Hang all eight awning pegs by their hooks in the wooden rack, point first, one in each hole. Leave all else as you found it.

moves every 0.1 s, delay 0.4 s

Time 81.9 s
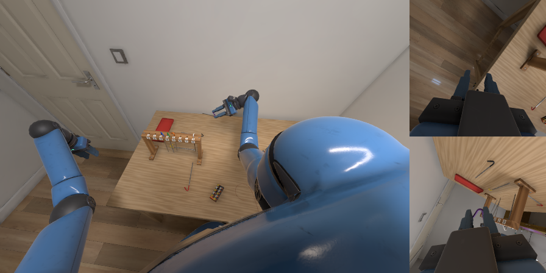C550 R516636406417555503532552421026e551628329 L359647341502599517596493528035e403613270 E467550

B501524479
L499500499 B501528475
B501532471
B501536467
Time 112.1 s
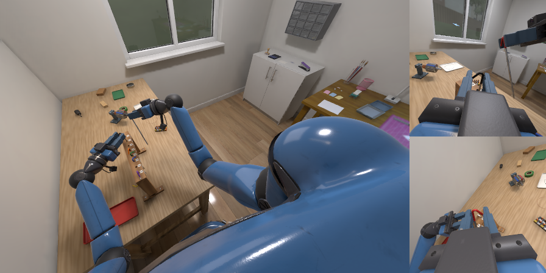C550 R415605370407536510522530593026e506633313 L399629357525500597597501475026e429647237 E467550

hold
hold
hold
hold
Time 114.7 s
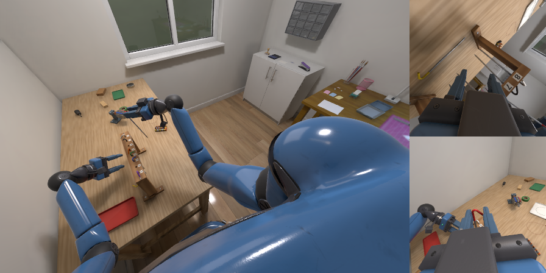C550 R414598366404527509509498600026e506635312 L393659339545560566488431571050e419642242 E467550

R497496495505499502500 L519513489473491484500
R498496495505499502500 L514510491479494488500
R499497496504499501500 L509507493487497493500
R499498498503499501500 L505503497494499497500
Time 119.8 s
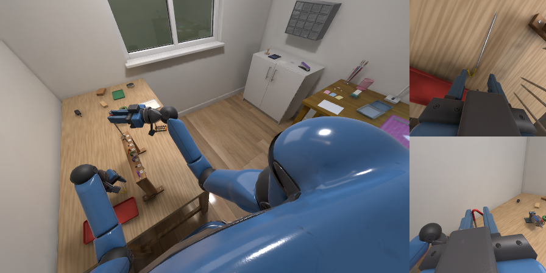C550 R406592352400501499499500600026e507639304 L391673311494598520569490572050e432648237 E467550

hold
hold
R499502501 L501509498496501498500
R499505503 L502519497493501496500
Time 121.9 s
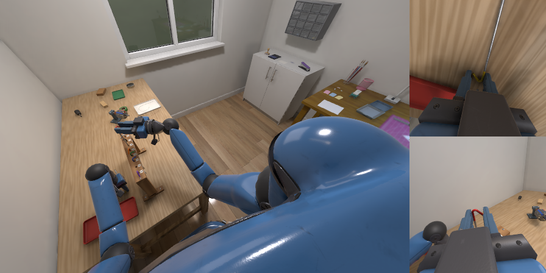C550 R405613352400500498498500600026e513644297 L392687308500600500575501567026e431646241 E467550

R500515500500500500510
R500507500500500500509
hold
hold
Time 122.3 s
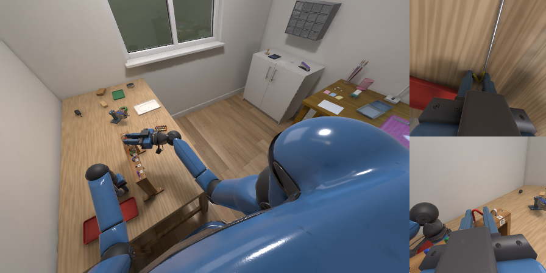C550 R405629352400500499499500600026e515646294 L392687308500600500575500567026e431646240 E467550

hold
hold
R504497501 L500493502501499499500
R507496502 L500485504503496498500
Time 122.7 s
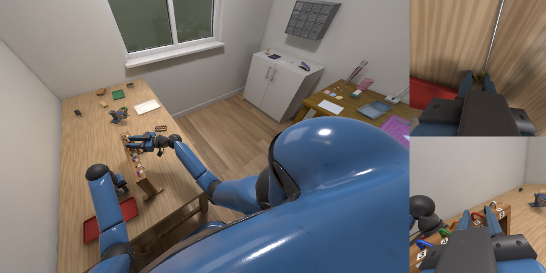C550 R405634352400500499499500600035e516646293 L392687308500600500575500567026e431646240 E467550

R508497505501502500500 L501474510508488494500
R507497509502503500500 L503466515513481489500
R507497509502503500500 L504460516516477485500
R506498508502503500500 L505456515516475481500
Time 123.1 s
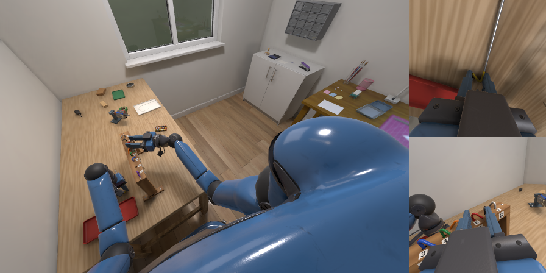C550 R406633352400500499499500600035e517647293 L392684309501600502573498569026e430646241 E467550

R506499508503502499500 L506451514515476478500
R506500508503502499500 L507447513514478477500
R506501509503503499500 L508443511512479475500
R507502509504503498500 L510440508511481472500
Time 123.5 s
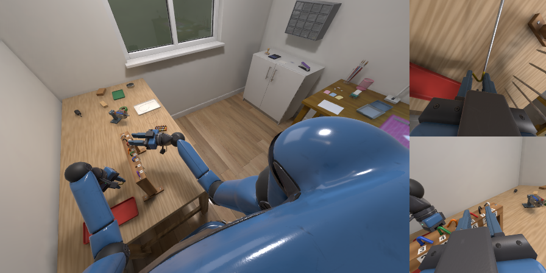C550 R409632356400500503503497600035e518647293 L394667316518595527542468585026e426645241 E467550

R507502510504503498500 L513437503509485469500
R507502510504503498500 L515435499506489468500
R507502510504503498500 L518435496503494468500
R507501510503503498500 L521436493501498468500
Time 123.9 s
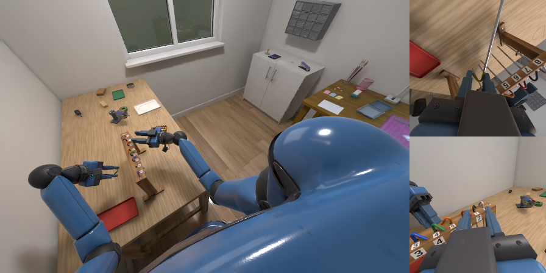C550 R412632360400502507507492599035e519647294 L398642321538576552497445583026e419643241 E467550

R508501510503503498500 L525438491498503467500
R508501510503503499500 L527442489495506467500
R507501510503503499500 L528454489492509468500
R507501509503503498500 L528466492489511469500
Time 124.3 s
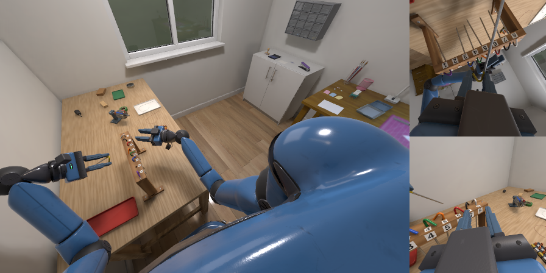C550 R415633365401505512511486598035e520647294 L406614319562549561462452579026e412639243 E467550

R507500509503503498500 L527481499489512473500
R507501508503503499500 L524494505492511477500
R506501507502503499500 L518501508496507484500
R505500506502502499500 L511503507499504492500
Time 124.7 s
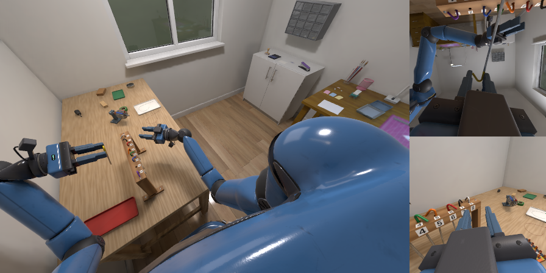C550 R419634369402506516515481597035e520647295 L418593314586520547455483588026e410636246 E467550

L505503504
hold
R500500500
hold
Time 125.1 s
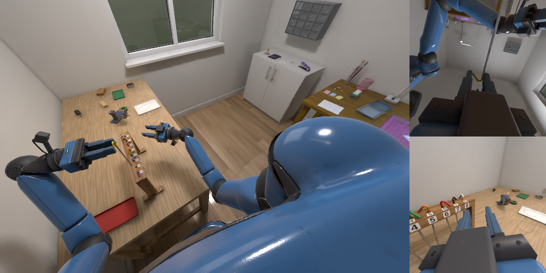C550 R421634372402508520518477596035e521647295 L426592317594501535465501594026e414638247 E467550

hold
L501504500
L501508499
L501509499
L500509500
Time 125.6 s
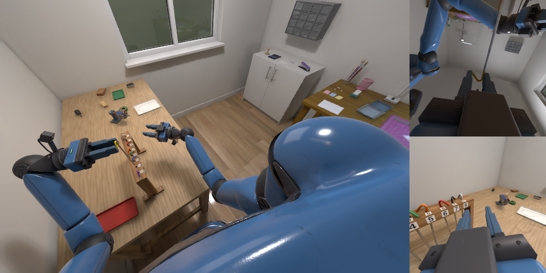C550 R421634372402508521518477596035e521647295 L426593317594500535465500594026e415638247 E467550

hold
hold
hold
L501508500
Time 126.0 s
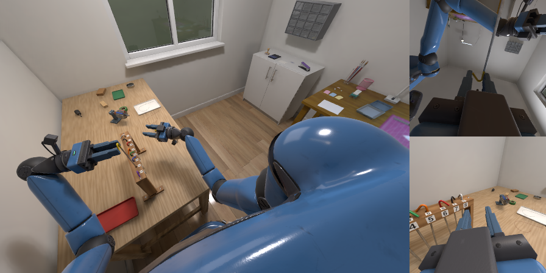C550 R421634372402508521518477596035e521647295 L426597317594500535465500594026e416639246 E467550

L501519500
L500531499
L500541499
L500546500
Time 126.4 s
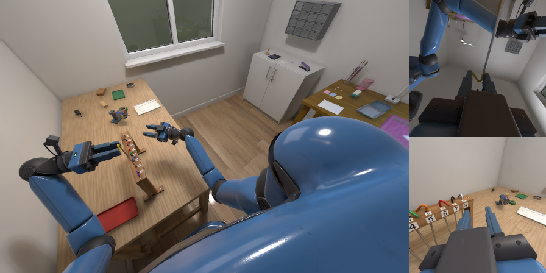C550 R421634372402508521518477596035e521647295 L426599317594501535465500594026e416640245 E467550

L500545500500500500500
L501542500
L501537500
L501527500
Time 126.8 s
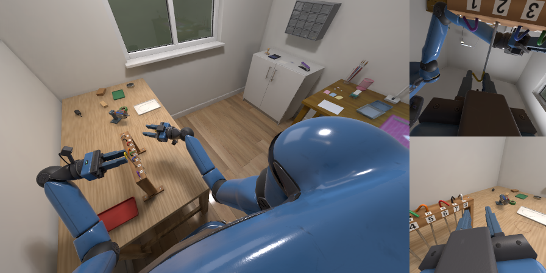C550 R421634372402508521518477596035e521647295 L426615317594500535465500594026e421643240 E467550

L501516500500500500510
L501507500500500500509
hold
hold
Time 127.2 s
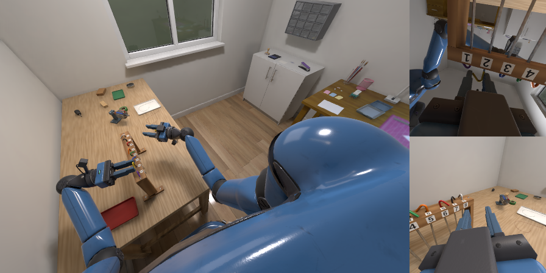C550 R422634372402508521518477596035e521647295 L426632317594500535465500594026e424645237 E467550

hold
hold
hold
hold
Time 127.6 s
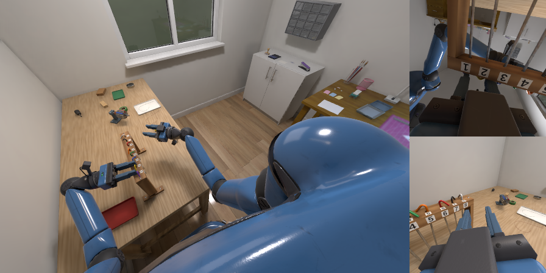C550 R421634372402508521518477596035e521647295 L427634317594500535465500594035e424646237 E467550

L492497498500498499515
L482495496501494496500
L468495495502485490500
L456497494502476485500
L451498493502473483500
L453499492503474483500
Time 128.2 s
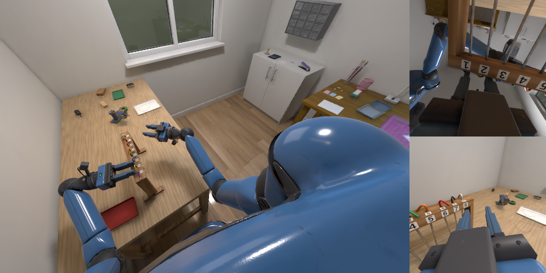C550 R421634372402508521518477596035e521647295 L423632316592497539461501592035e423646236 E467550

L464500493502480487500
L478500495501488492500
L490500498501494496500
hold
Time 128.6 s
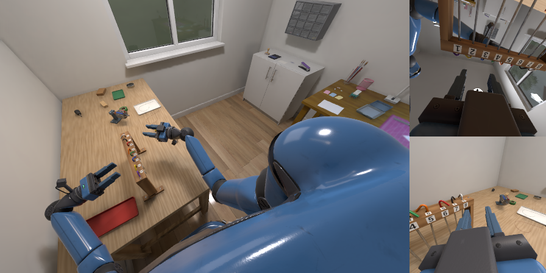C550 R422634372402508521518477596035e521647295 L402632314568476569431511571050e427650225 E467550

hold
hold
hold
hold
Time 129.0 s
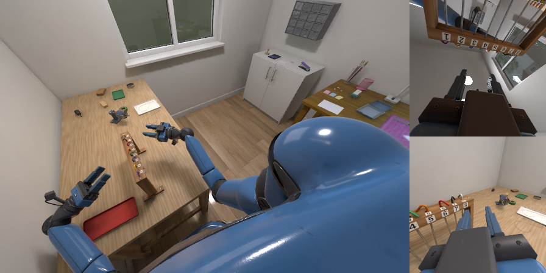C550 R421634372402508521518477596035e521647295 L396632312557470576424516563050e428650222 E467550

hold
hold
hold
hold
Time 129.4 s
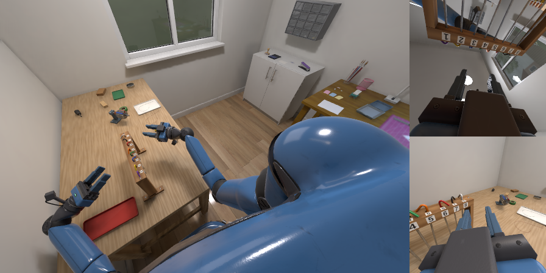C550 R421634372402508521518477596035e521647295 L396632312557470576424516563050e429650222 E467550

hold
hold
hold
hold
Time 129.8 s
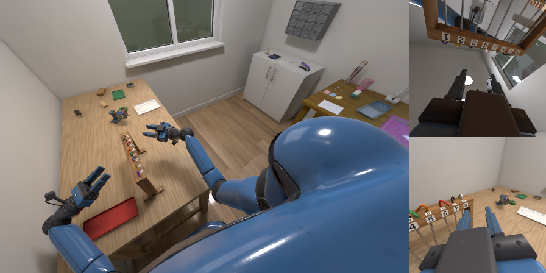C550 R421634372402508521518477596035e521647295 L396632312557470576424516563050e429650222 E467550

done
